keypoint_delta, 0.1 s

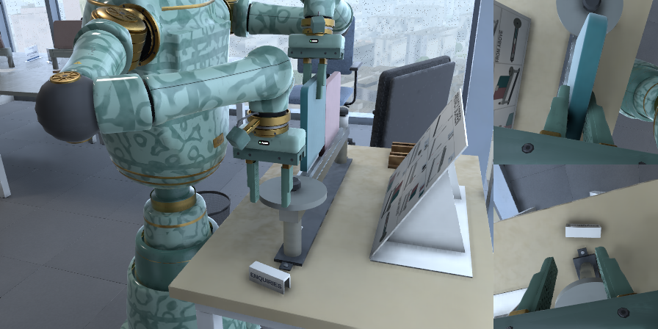R 24 360 723, -1 100 0, -92 -1 38, 46. L 131 250 989, -9 97 -23, -93 0 36, 16. Base. Camera 559, -2 38 92, 100 4 0

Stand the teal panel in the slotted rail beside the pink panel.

R500500500500500500500500500 L500503503514501495484501506 B500500500
